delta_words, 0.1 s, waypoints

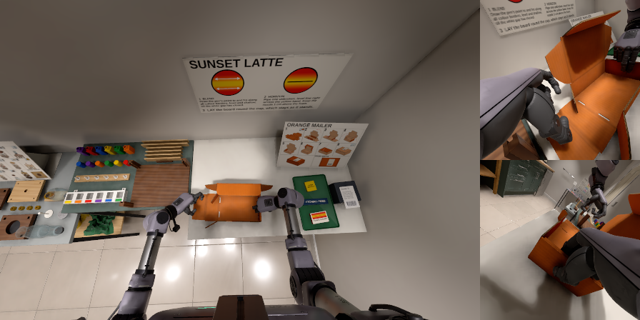R 109 934 75, -16 99 -3, -98 -17 -11, 4, tips 16 39 122, 22 60 125, 5 58 124, -12 43 56, -28 41 51. L -209 869 96, 44 90 -1, -40 19 -90, 30, tips 16 -15 108, 24 -77 110, 5 -44 75, -11 -40 66, -27 -37 60. Base. Camera 976, 0 93 36, 100 0 0

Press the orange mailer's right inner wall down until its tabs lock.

R right 0 tipaway 0 close 3t501514495i499491497m500494498r500500500l500499501 L right 0 tipaway 0 open 1t500499500i500500500m500500500r500500500l500500500 B502466503
